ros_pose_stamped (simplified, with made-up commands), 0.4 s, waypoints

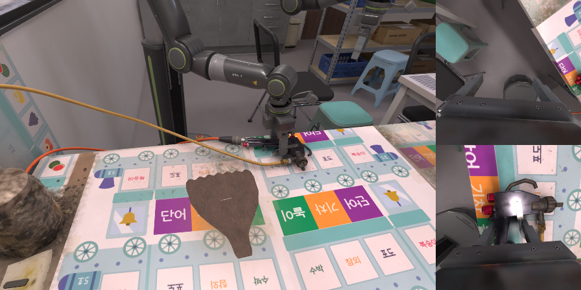R 562 -183 779, 12 7 -99, 72 -69 4, 58. L 641 235 967, 0 0 -100, 0 -100 0, 110. Camera 731 -743 1251, -44 62 -65, 81 59 1
right_pose: {position: {x: 0.5622, y: -0.1831, z: 0.7792}, orientation: {x: -0.916, y: -0.395, z: -0.070, w: 0.008}}
right_gripper: {position: 0.0577}
left_pose: {position: {x: 0.6409, y: 0.2350, z: 0.9667}, orientation: {x: -1.000, y: 0.000, z: 0.001, w: 0.001}}
left_gripper: {position: 0.1100}

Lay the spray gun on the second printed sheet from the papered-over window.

right_pose: {position: {x: 0.5618, y: -0.1826, z: 0.7793}, orientation: {x: -0.915, y: -0.398, z: -0.069, w: 0.009}}
right_gripper: {position: 0.0737}
left_pose: {position: {x: 0.6409, y: 0.2351, z: 0.9669}, orientation: {x: -1.000, y: 0.000, z: 0.000, w: 0.001}}
